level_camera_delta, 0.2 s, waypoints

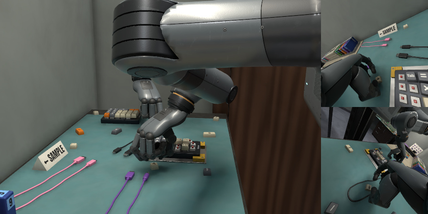R -26 315 986, -1 100 -1, 31 -1 -95, 9, tips 18 28 107, 25 64 109, 6 44 75, -13 40 67. L -16 327 725, -1 100 0, 88 1 48, 9, tips 18 -28 107, 26 -64 109, 6 -44 74, -13 -40 67. Camera 348, 0 26 97, 100 0 0

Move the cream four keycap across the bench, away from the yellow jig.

R500500500t500500500i500499500m500500500r500500500 L501515500500500500499t500500500i500500500m500500500r500500500
